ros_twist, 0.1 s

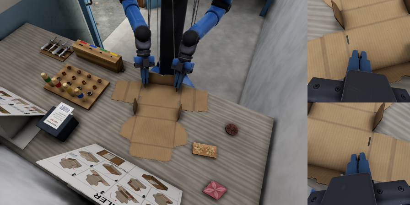R 428 -86 64, 61 12 -78, 37 -92 15, 6. L 429 78 65, 61 -13 -78, -37 -92 -14, 6. Base. Camera 960 52 770, -50 -9 -86, -16 99 -1

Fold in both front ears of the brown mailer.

right_twist: {linear: {x: 0.011, y: -0.055, z: 0.003}, angular: {x: 0.40, y: -0.03, z: -0.97}}
right_gripper: {position: 0.028}
left_twist: {linear: {x: 0.013, y: 0.063, z: 0.004}, angular: {x: -0.40, y: 0.02, z: 0.97}}
left_gripper: {position: 0.028}
cmd_vel: {linear: {x: 0.000, y: 0.000}, angular: {z: 0.00}}
